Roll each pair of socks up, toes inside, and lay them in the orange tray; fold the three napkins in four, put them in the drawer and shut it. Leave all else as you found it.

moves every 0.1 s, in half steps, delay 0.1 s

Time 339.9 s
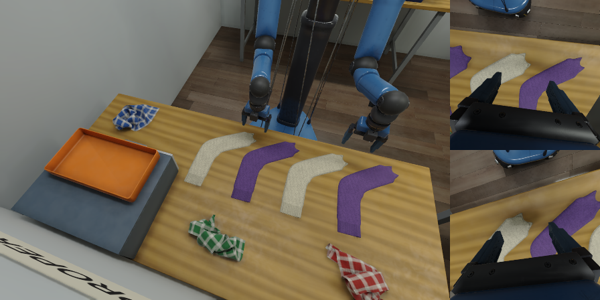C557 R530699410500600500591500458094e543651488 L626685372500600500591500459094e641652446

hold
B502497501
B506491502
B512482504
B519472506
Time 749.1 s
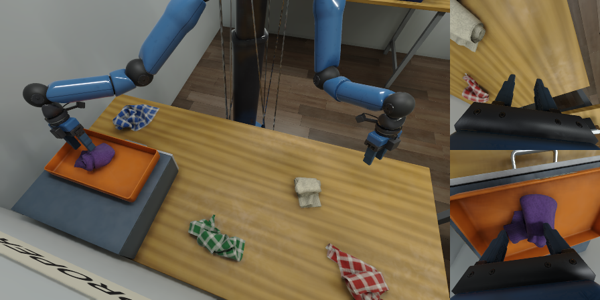C557 R360673369515596476593479471071e419629421 L631680352509597476590502542041e601654435

R504462499500504521500
R515462498497504518500
R528466498494504515500
R537474496492502512500
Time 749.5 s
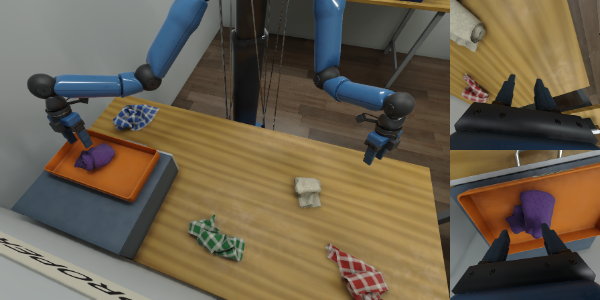C557 R362665369499597475595493468066e425635422 L631680352509597476590502542041e601654435

R541478495491500508503
R543482494490500507500
R545482494490502507500
R541484495491502508500
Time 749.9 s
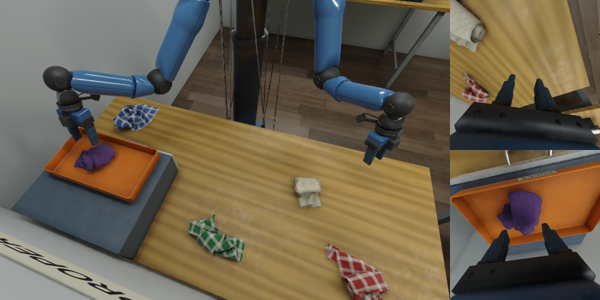C557 R371660368492594468595498468069e433643424 L631680352509597476590502542041e601654435

R535486495492502506500
R524490496495500503500
R515494498498500501500
R506498500
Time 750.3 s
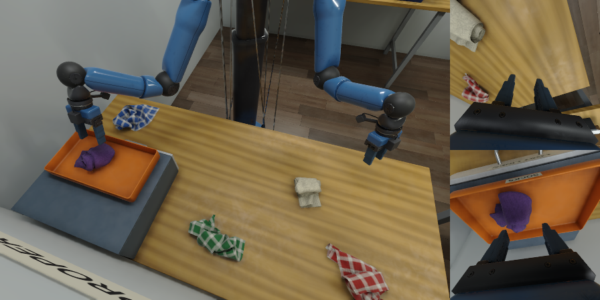C557 R377657367487592464594500467069e439647426 L631680352509597476590502542041e601654435

hold
hold
hold
R500502500502500501500
R499508496505502504497
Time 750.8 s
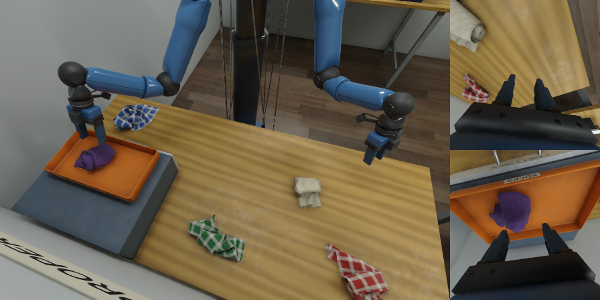C557 R378657367487592464594500466069e440648426 L631680352509597476591502542041e601654435

R499514489513504506500
R498522485519506506500
R497526482523508509500
R497530482524508509495
